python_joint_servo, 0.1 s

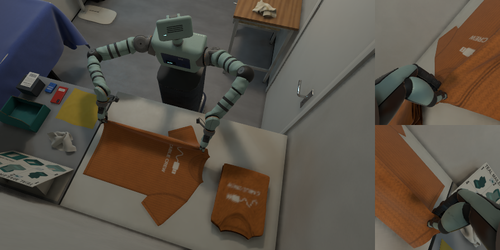R joints 65 77 -45 105 79 -75 69, 612 -308 96, 8 0 -100, 100 0 8, 0, tips 13 29 105, 18 41 105, 3 40 104. L joints -48 143 46 96 85 -33 72, 609 309 98, 7 0 -100, -100 0 -7, 0, tips 15 -34 104, 18 -47 106, 4 -45 105. Torso joints 156. Base. Camera 1034 333 1315, -40 -11 -91, -28 96 1
right.servo_j([1.140, 1.336, -0.787, 1.825, 1.371, -1.310, 1.204])
right.gripper.move(0.000)
right.move_thumb(0.013, 0.029, 0.105)
right.move_index(0.018, 0.041, 0.105)
right.move_middle(0.003, 0.040, 0.104)
left.servo_j([-0.845, 2.494, 0.795, 1.681, 1.489, -0.576, 1.248])
left.gripper.move(0.000)
left.move_thumb(0.015, -0.034, 0.104)
left.move_index(0.018, -0.047, 0.106)
left.move_middle(0.004, -0.045, 0.105)
torso.move(0.156)
base.move(0.000, 0.000, 0.000)

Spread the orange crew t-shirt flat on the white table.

right.servo_j([1.172, 1.336, -0.777, 1.808, 1.393, -1.325, 1.190])
right.move_thumb(0.020, 0.071, 0.078)
right.move_index(0.014, 0.013, 0.087)
right.move_middle(0.005, 0.027, 0.096)
left.servo_j([-0.837, 2.482, 0.831, 1.664, 1.519, -0.609, 1.223])
left.move_thumb(0.019, -0.071, 0.079)
left.move_index(0.015, -0.018, 0.088)
left.move_middle(0.004, -0.030, 0.096)
